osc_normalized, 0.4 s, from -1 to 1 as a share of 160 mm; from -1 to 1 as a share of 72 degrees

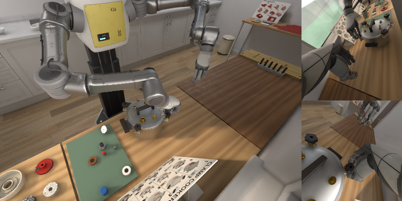R 660 6 159, -1 -2 -100, 7 100 -2, 25, tips 15 30 133, 26 72 135, 7 71 135, -11 44 69. L 602 271 232, 0 0 -100, -57 82 0, 32, tips 15 -27 135, 26 -74 136, 7 -75 136, -11 -43 71. Base. Camera 956 -343 703, -55 44 -71, 61 79 2

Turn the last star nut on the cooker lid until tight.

[0.001, 0.001, -0.002, -0.003, -0.001, -0.627, 0.80, 0.000, 0.000, 0.000, 0.000, 0.000, 0.000, 0.000, 0.000, 0.000, 0.000, 0.003, -0.025, 0.000, 0.003, -0.001, 0.000, 0.000, 0.000, 0.39, 0.000, 0.000, 0.000, 0.000, 0.000, 0.000, 0.000, 0.000, 0.000, 0.000, 0.000, 0.000, 0.000, 0.000, 0.000]
